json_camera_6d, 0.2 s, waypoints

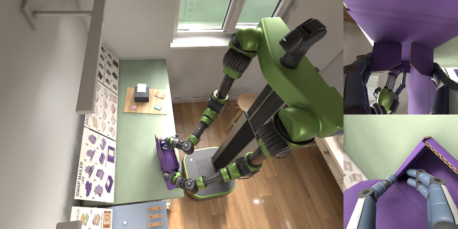R -67 217 1416, -55 25 80, 67 71 24, 21, tips 0 -17 145, 12 22 147, -12 21 147. L -5 363 1360, -24 -36 90, -96 21 -18, 120, tips 0 74 144, 12 -62 147, -12 -63 149. Base. Camera 1387, 6 -52 -85
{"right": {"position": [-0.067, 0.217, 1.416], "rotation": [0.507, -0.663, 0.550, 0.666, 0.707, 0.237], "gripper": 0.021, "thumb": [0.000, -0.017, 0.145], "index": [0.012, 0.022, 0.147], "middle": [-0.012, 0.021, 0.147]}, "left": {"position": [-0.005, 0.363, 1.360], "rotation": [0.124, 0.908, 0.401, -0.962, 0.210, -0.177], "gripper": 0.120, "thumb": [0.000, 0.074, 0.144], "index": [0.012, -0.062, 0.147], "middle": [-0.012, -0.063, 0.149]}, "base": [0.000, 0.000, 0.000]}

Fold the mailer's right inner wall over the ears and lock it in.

{"right": {"position": [-0.067, 0.218, 1.413], "rotation": [0.589, -0.560, 0.583, 0.598, 0.787, 0.152], "gripper": 0.001, "thumb": [0.000, -0.004, 0.141], "index": [0.012, 0.021, 0.147], "middle": [-0.012, 0.021, 0.147]}, "left": {"position": [-0.005, 0.364, 1.362], "rotation": [0.125, 0.907, 0.403, -0.959, 0.215, -0.187], "gripper": 0.105, "thumb": [0.000, 0.063, 0.148], "index": [0.012, -0.047, 0.149], "middle": [-0.012, -0.058, 0.150]}, "base": [0.000, 0.000, 0.001]}
